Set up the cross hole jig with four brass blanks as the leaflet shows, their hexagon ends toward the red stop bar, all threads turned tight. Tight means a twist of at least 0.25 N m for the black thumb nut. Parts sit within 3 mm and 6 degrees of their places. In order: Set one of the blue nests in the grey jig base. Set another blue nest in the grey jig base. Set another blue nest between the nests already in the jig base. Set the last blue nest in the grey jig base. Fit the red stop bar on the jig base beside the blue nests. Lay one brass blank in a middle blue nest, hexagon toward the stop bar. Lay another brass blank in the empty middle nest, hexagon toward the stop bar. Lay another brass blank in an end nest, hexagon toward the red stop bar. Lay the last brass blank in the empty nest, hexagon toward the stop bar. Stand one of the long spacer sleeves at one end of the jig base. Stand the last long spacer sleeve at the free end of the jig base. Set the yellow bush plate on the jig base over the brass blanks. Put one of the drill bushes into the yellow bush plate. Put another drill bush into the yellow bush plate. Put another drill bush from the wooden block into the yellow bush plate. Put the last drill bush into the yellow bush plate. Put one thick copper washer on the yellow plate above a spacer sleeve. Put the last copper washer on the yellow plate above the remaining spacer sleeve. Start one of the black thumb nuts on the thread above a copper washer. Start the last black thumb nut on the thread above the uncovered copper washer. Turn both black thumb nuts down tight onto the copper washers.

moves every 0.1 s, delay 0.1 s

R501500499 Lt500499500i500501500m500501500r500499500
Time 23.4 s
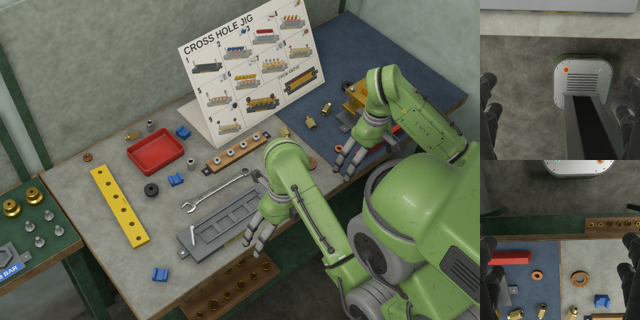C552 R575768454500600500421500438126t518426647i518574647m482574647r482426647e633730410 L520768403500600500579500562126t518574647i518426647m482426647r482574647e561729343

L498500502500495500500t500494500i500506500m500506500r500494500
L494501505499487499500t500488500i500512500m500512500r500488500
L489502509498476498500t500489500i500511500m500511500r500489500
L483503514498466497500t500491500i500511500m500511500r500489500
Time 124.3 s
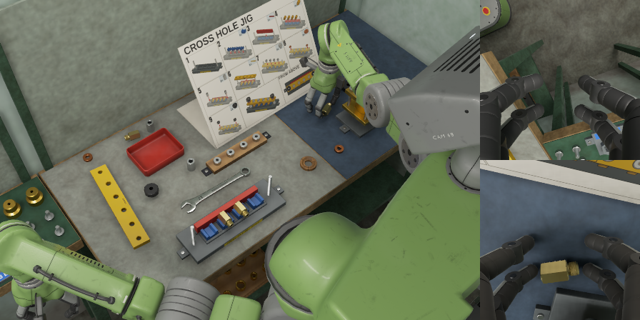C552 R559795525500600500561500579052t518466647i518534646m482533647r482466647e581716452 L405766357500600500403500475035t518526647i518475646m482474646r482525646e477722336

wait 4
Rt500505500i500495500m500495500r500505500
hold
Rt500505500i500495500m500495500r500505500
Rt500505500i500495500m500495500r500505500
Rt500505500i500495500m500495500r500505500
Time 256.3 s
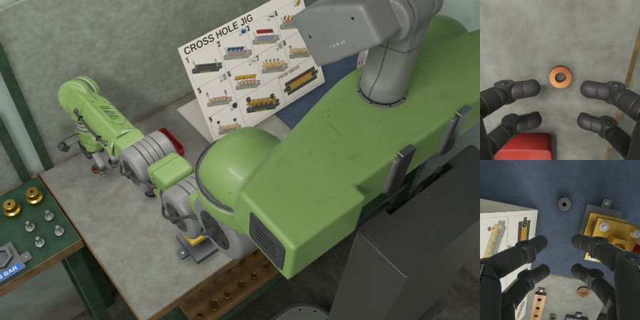C552 R573743539500600500579500438024t518480646i518520647m482520646r482480647e576705466 L406793471501600500438500579036t519526631i518474631m482474631r482526630e455717412

L501513498500500501500
L500511499
L500509498
L500505498
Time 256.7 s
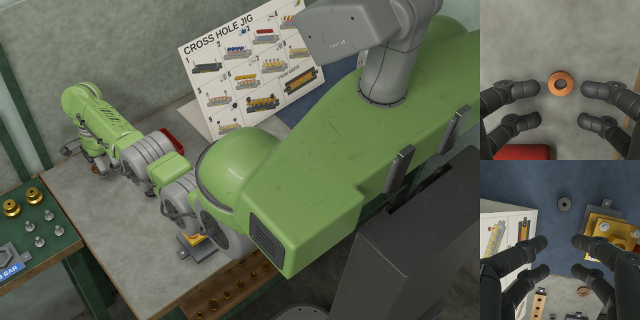C552 R573743539500600500579500438024t518480646i518520647m482520646r482480647e576705466 L406799471500600500438500579036t519526631i518474631m482474630r482526630e454717413

L501502498500500500500
hold
hold
Li500501500
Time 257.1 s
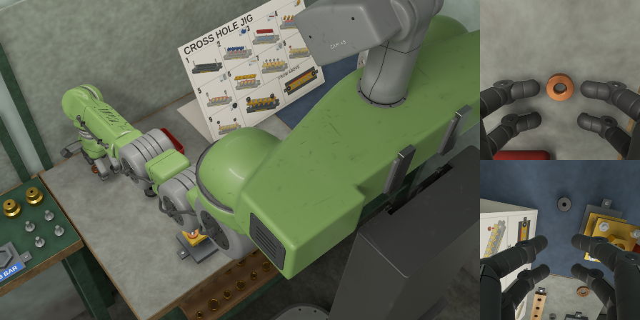C552 R573743539500600500579500438024t518480646i518520647m482520646r482480647e576705466 L406800471500600500438500579037t519526631i518474630m482474630r482526630e454717413

Lt500497500i500503500m500503500r500497500
Lt500491500i500508500m500508500r500492500
Lt500488500i500512500m500512500r500488500
Li500512500m500512500r500488500
Lt500502500i500502500m500504500r500499500
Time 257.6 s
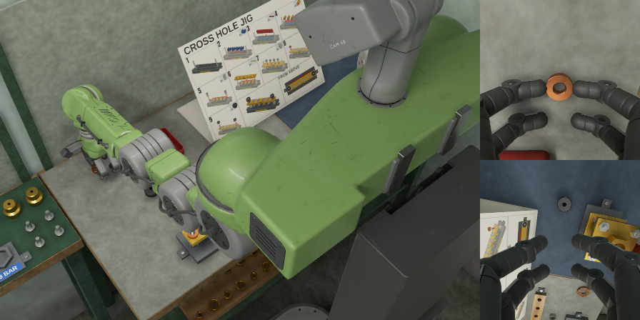C552 R573743539500600500579500438024t518480646i518520647m482520646r482480647e576705466 L406800471500600500438500579021t519517631i518480631m482482630r482517630e454717413

Lt500504498i500503497m500499498r500501498
L500499498t500501497i500504496m500499498r500500498
L500491498i500503498
L503483498t500495499i500505499m500504499r500495499
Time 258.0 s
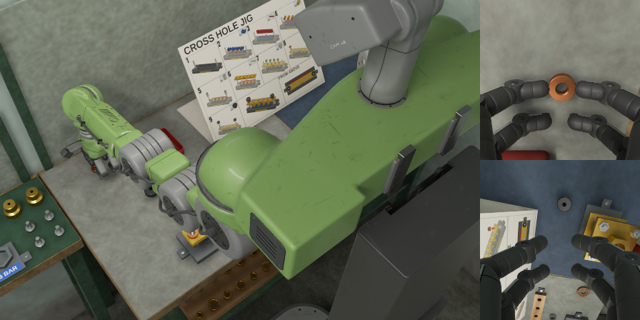C552 R573743539500600500579500438024t518480646i518520647m482520646r482480647e576705466 L406800471500600500438500579022t519521630i518483629m482485629r482516629e454717413

L517480495
L533480492
L548480489t500496499i500506499m500502500
L557480488
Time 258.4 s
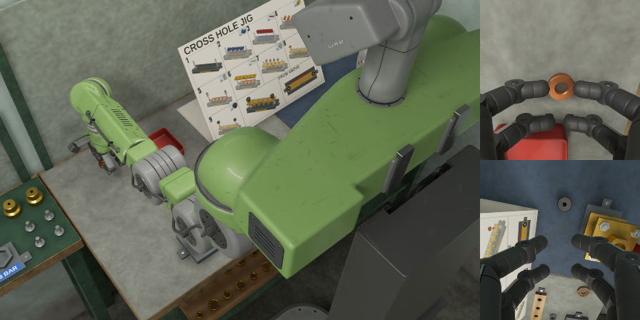C552 R573743539500600500579499438024t518480646i518520647m482520646r482480647e576705466 L415792469499600501438499579021t519519630i518483630m482488628r482511628e461723408

L562484488i500506498
L563487488t500495498i500506498m500501500r500498500
L562488488
L562488488
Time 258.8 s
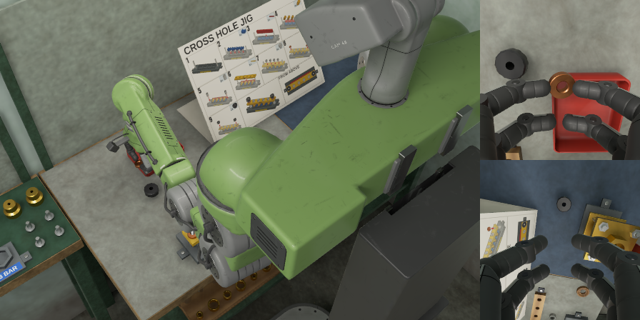C552 R573743539500600500579499438024t518480646i518520647m482520646r482480647e576705466 L445784463499600501438499579019t519519631i518483631m482489628r482510628e480733395

L562489488
L563489488
L563488488
L563488488
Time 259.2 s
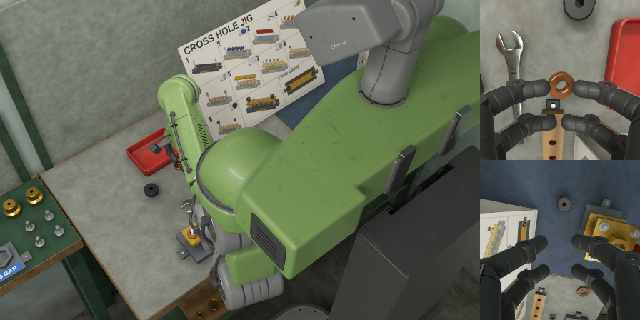C552 R573743539500600500579499438024t518480646i518520647m482520646r482480647e576705466 L468780459499600501438499579019t519518631i518483631m482490628r482509628e490735388

L562489487
L562489487
L562488488
L561489488
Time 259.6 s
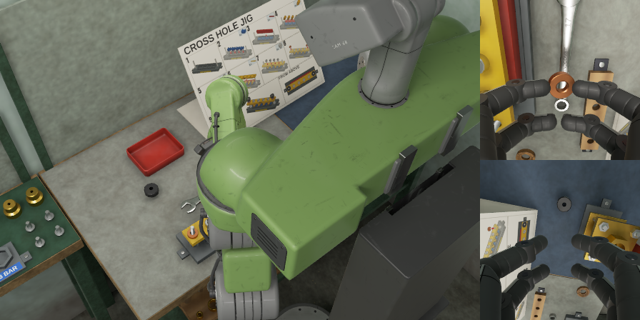C552 R573743539500600500579499438024t518480646i518520647m482520646r482480647e576705466 L494775454499600501438499579019t519518631i518483631m482490628r482509628e498735380

L557493488
L550497490
L538502492
L525505494
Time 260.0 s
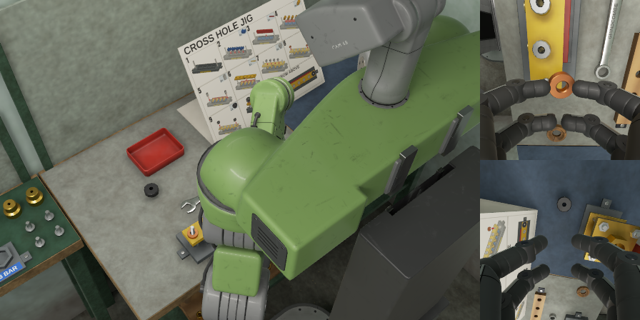C552 R573743539500600500579500438024t518480646i518520647m482520646r482480647e576705466 L517772450499600500438499579019t519518631i518483631m482490628r482509628e504735378

L512504496
hold
hold
L500499499
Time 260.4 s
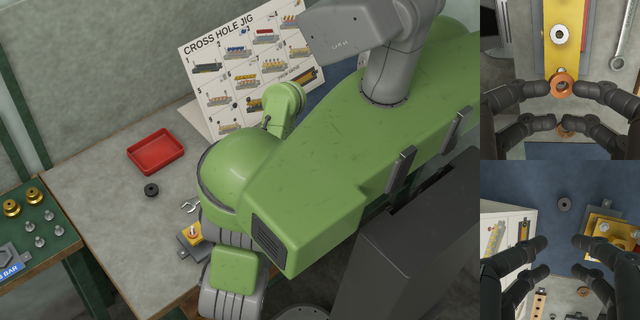C552 R573743539500600500579500438024t518480646i518520647m482520646r482480647e576705466 L522774449500600500438500579019t519518631i518483631m482490628r482509628e505736377

L500499499501500500500
L501501498507500504500e500504489
L501503497512500508500
L501505497510500506500
L500509498
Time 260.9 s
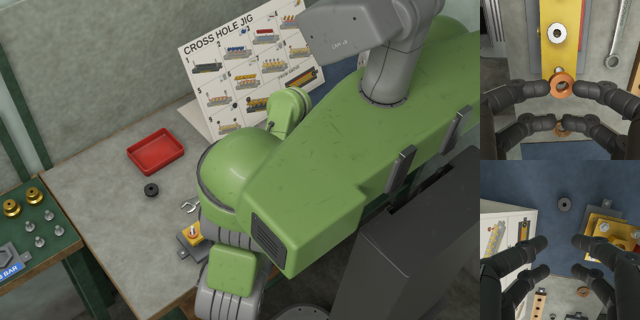C552 R573743539500600500579499438024t518480646i518520647m482520646r482480647e576705466 L522774449494599509439489578019t519518631i518483631m482490628r482509628e505738373

L500514499
L500518499
L500517499
L500513498
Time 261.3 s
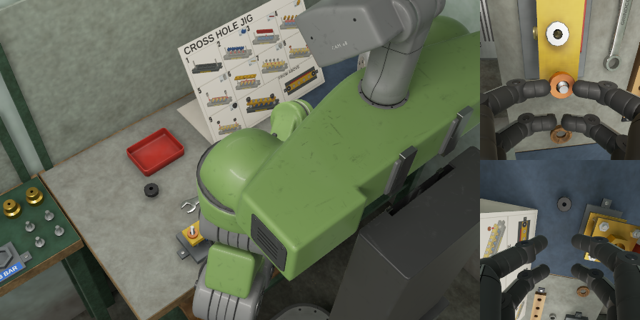C552 R573743539500600500579500438024t518480646i518520647m482520646r482480647e576705466 L522780449492599513439485578019t519519631i518483631m482490628r482509628e505742371

L500506498
hold
Lt500496498i500507496
hold
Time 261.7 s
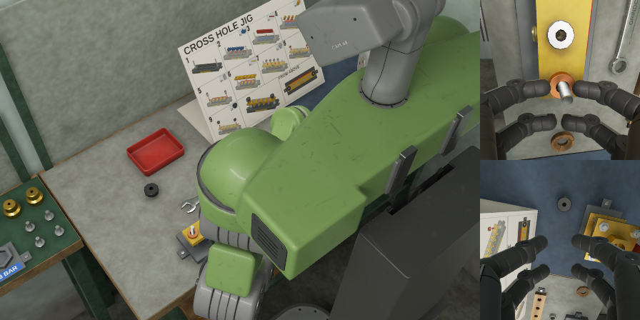C552 R573743539500600500579500438024t518480646i518520647m482520646r482480647e576705466 L522783449492599513439485578019t519519631i518483631m482490628r482509628e504744370

R500501499500499500500t500497500i500503500m500503500r500497500 Lt500497498i500505497
R502509499500494500500t500494500i500506500m500506500r500494500 Lt500499499i500502499
R505520500500489500500e502509498 Lt500501500i500499500m500499500r500501500
R508535502500481500500e503515496 Li500498500m500498500r500502500
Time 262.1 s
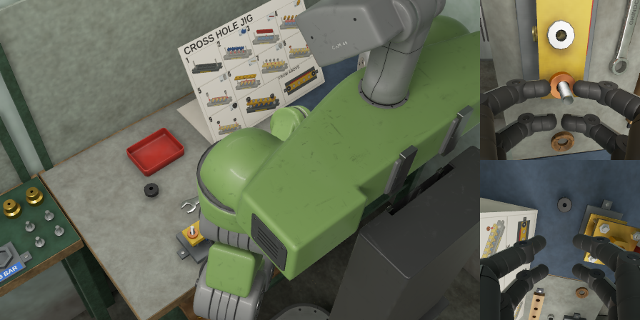C552 R574745539500600500581499441029t518477646i518522647m482522646r482478647e576706466 L522784449492599513439485578019t519519631i518484631m482490628r482509628e504744370

R509548504500474500500e504524498 L500499499t500502500i500497500m500497500r500503500e500500501
R510556505501470500500 Lt500503500i500497500m500497500r500503500
R510556505501469500500 L500497499t500505500i500494500m500493501r500508501
R509552504501472500500 L500486499t500506501i500493500m500489502r500512502
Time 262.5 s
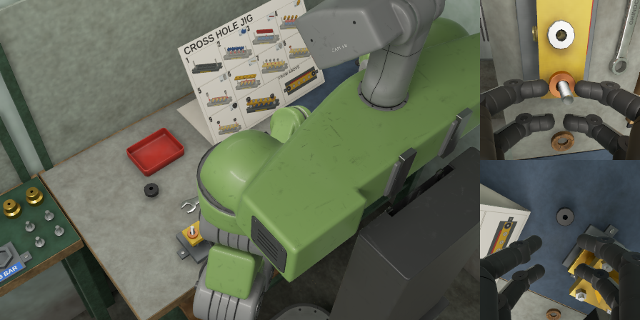C552 R577764542500600499596499473036t518474646i518526647m482526646r482474647e578715466 L522783449492599513439485578024t519521631i518481631m482487628r482512628e504744370

R508545503501476500500 L500474498t500504500m500490502r500511502
R506533502501481501500 L500471498t500501500
R504521501501487500500 L500475498m500496501r500504501
R502510500501494500500 L500485499
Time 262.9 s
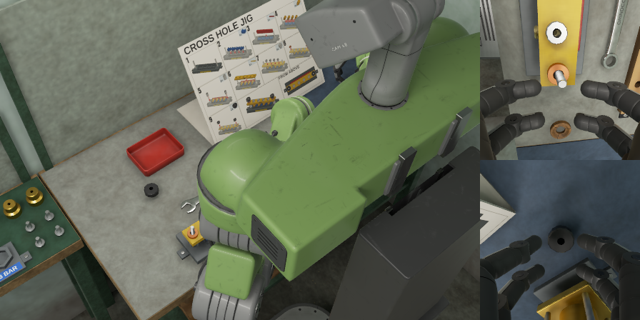C552 R581785544500600499599500511036t518474646i518526647m482526646r482474647e579723467 L522773449492599513439485578036t519526631i518474631m482476630r482524630e505738372

hold
hold
R500499498
hold
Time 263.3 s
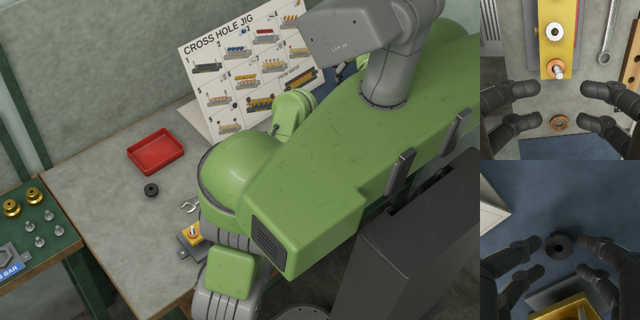C552 R581787544500600500599500514036t518474646i518526647m482526646r482474647e579724467 L522771449492599513439485578036t519526631i518474631m482475631r482525630e505738372

hold
R500504499
R500509499
R500511498
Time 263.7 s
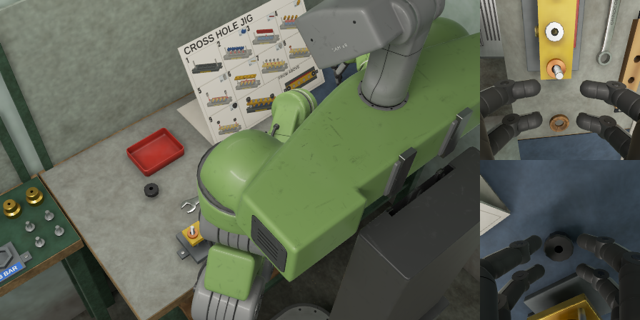C552 R581788544500600500599500514036t518474646i518526647m482526646r482474647e579724466 L522771449492599513439485578036t519526631i518474631m482475631r482525630e505738372

R499511498
R499509498501499500500
R500506499
hold
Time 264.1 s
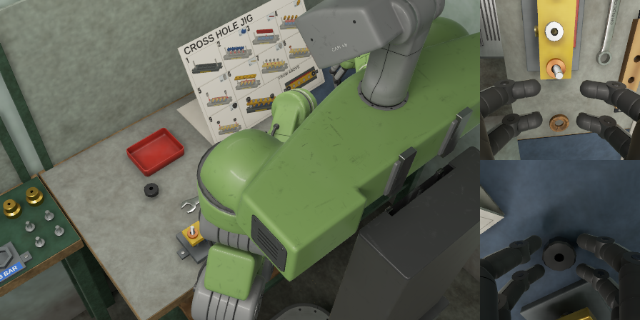C552 R581793544500600500599500515036t518474646i518526647m482526646r482474647e579727466 L522771449492599513439485578036t519526631i518474631m482475631r482525630e505738372

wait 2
Lt500502502i500498502m500498502r500502502
Lt500511510i500488510m500488511r500513511
Lt500529516i500471516m500470516r500530516
Lt500537513i500464513m500464513r500537513
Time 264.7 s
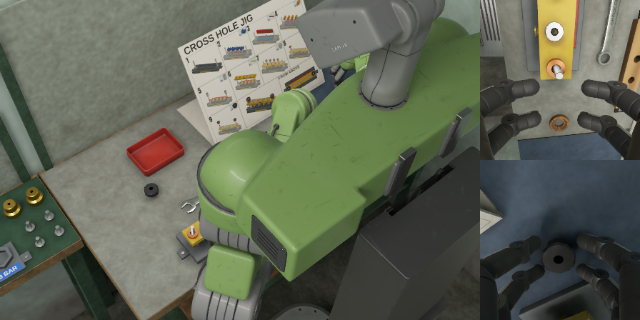C552 R581793544500600501599500515036t518474646i518526647m482526646r482474647e579727466 L522771449492599513439485578043t519529635i518470635m482471635r482529634e505738372

Lt500534505i500470506m500469506r500530506
Lt500520500i500479500m500479500r500521500
hold
hold
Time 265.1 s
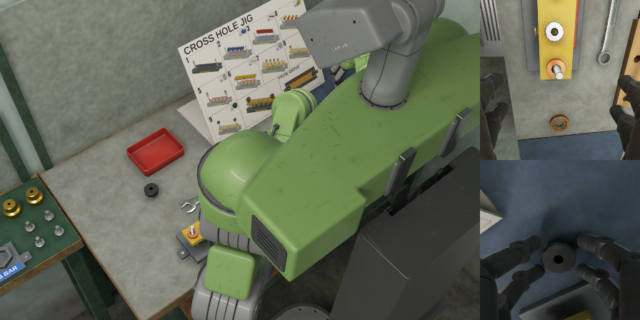C552 R581793544500600501599500515036t518474646i518526647m482526646r482474647e579727466 L522771449492599513439485578125t519571648i518430648m482430647r482569647e505738372

Lr500501500
Rt500505500i500494500m500495500r500506500 Lt500494500i500506500m500506500r500494500
Rt500511500i500489500m500489500r500511500 Lt500488500i500512500m500512500r500488500
Rt500511500i500488500m500488500r500512500 Li500511500m500511500r500489500
Rt500503500i500495499m500495499r500505499 Lt500492499i500510499m500511499r500489499
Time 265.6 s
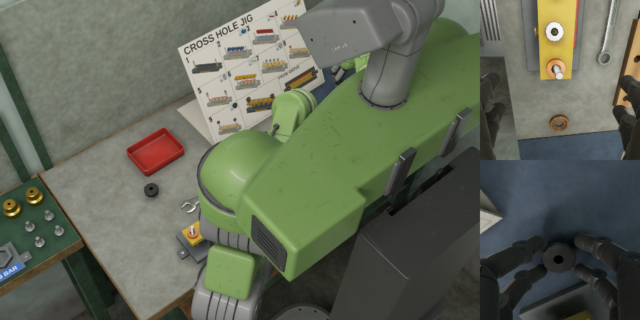C552 R581793544500600500599500515026t518479646i518521647m482522647r482479647e579727466 L522771449492599513439485578119t519567647i518432647m482433647r482568647e505738372

Rt500504497i500491496m500492496r500509496 Lt500494500i500510500m500511500r500489500
Rt500510495i500484492m500484492r500516492 Lt500495500i500511500m500511500r500489500
Rt500512494i500482492m500482492r500519491 Lt500494500i500511500m500512500r500488500
Lt500493500i500511500m500512500r500488500
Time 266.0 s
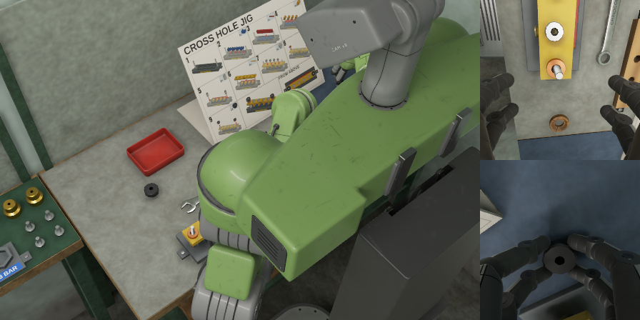C552 R581793544500600500599500515016t518484645i518515645m482516645r482484646e579727466 L522771449492599513439485578096t519557647i518446647m482447647r482554647e505738372

Rt500511495 Lt500492500i500511500m500512500r500488500
Ri500483492r500518492 Lt500492500i500511500m500512500r500488500
Ri500482492m500483493 Lt500492500i500512500m500512500r500488500
Rt500511496r500519492 Lt500491500i500512500m500512500r500488500
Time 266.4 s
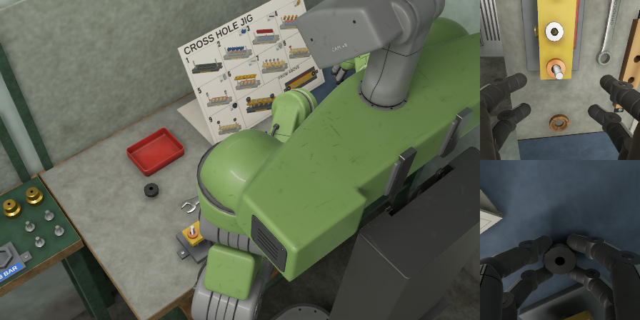C552 R581793544500600500599500515014t518485645i518515645m482515645r482485645e579727466 L522771449492599513439485578073t519548647i518459647m482461647r482539647e505738372

Rt500512495m500482492r500519491 Lt500491500i500512500m500505500r500495500
Lt500489500i500506500m500505500r500495500
Lt500488500i500504500m500504500r500496500
Lt500498499i500504499m500504499r500496499
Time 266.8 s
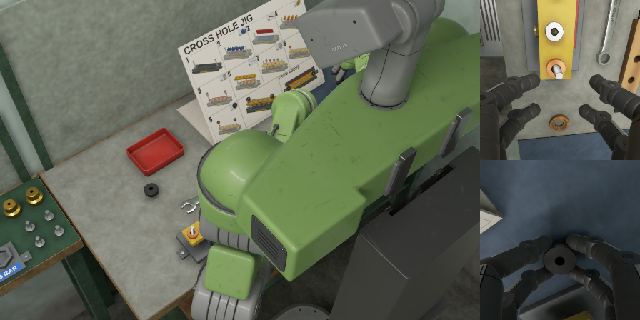C552 R581793544500600500599500515014t519485645i518515645m482515645r482485645e579727466 L522771449492599513439485578048t519536647i518472647m482470647r482530647e505738372

Lt500494498i500512497m500513497r500487497
Lt500495500i500501500m500501500r500499500
Lt500492499i500507499m500507499r500493499
Lt500498500i500495501m500495501r500505501
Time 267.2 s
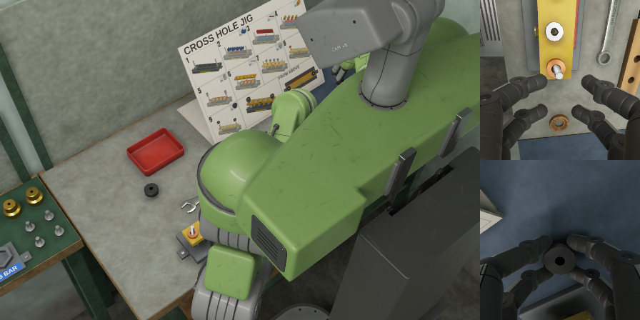C552 R581793544500600500599500515014t519485645i518515645m482515645r482485645e579727466 L522771449492599513439485578033t519527646i518478646m482478646r482522646e505738372

R500495498 L497498498500499500500
R500486499 L491497498500495500500t500501501r500505501
R496477495500499500500 L487496498499493500500t500501501
R488472487500497499500 L486495499499492499500
